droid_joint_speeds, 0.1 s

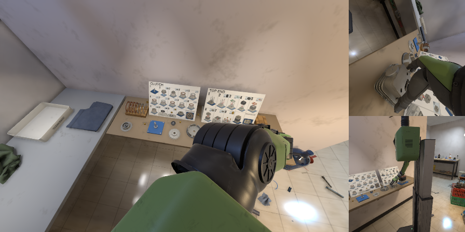R joints -42 45 51 40 -2, 128 -567 62, 33 -44 -84, 80 59 1, 96, tips 15 -12 123, 24 105 124, 6 106 126, -10 40 66. Torso joints 907. Base. Head -49 54. Camera 98 -55 872, 38 -44 -81, -75 -66 0

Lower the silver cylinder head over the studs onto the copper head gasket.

[0.14, -0.09, -0.14, -0.04, -0.08, 0.00, 0.000, 0.000, 0.000, 0.000, 0.000, 0.000, 0.000, 0.000, 0.000, 0.000, 0.000, 0.000, 0.000, 0.000, 0.000, 0.00, 0.00, 0.00]
